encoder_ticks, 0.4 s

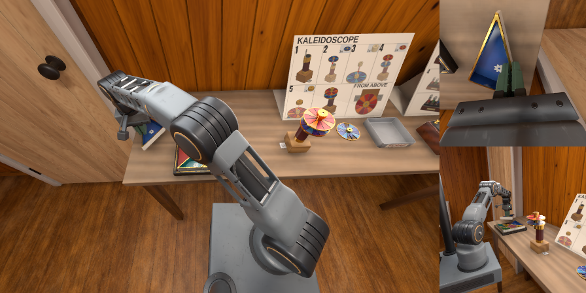R joints -53 46 61 0 73 40, 414 462 51, 0 -1 -100, -22 97 -1, 4. Torso joints 353. Base. Head 1 57. Camera 10 168 568, 54 1 -84, 2 -100 0
1450,2577,2743,2045,2876,2501,4,353,0,0,2048,2061,2698

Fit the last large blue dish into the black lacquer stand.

1465,2431,2923,2045,2840,2522,0,353,0,0,2048,2061,2698
